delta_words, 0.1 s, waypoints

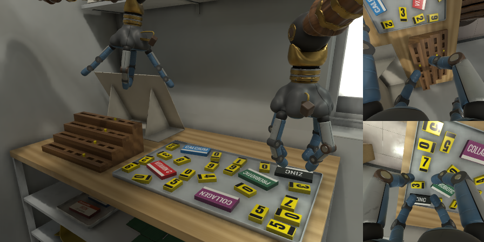R 267 261 564, 0 100 0, -43 0 91, 59, tips 0 -42 179, 37 0 178, 0 37 178, -38 0 179. L -180 114 852, -16 99 0, 0 0 -100, 32, tips 0 29 179, 142 0 161, 0 -23 179, -142 0 161. Base. Camera 377, -1 28 96, 100 2 0

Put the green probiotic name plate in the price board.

R right 1 down 1 tipaway 0 close 3t500502498i496500499m500496499r504500498 L right 1 ccw 1 close 6t500496500i503500497m500505498r497500497
